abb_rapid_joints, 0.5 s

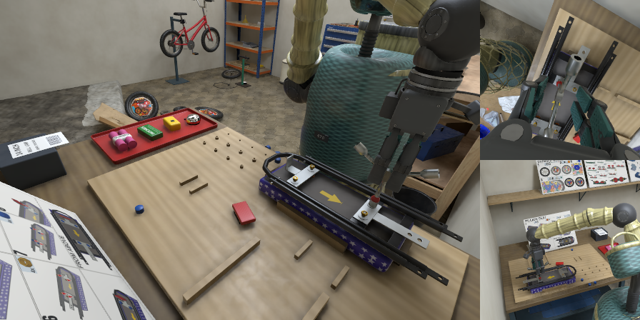R joints 153 -13 58 87 -17 -69 141, 529 329 160, 0 0 -100, 98 21 0, 54. Torso joints 404. Camera 978 428 415, -55 -62 -56, -77 64 5
MoveAbsJ [153.3,-12.6,57.7,86.9,-17.3,-69.3,141.1], vmax, fine, tool0;
g_MoveTo 54.1;
Set_torso [403.6];

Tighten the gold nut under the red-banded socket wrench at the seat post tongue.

MoveAbsJ [146.3,-7.7,68.0,83.5,-28.7,-77.6,106.1], vmax, fine, tool0;
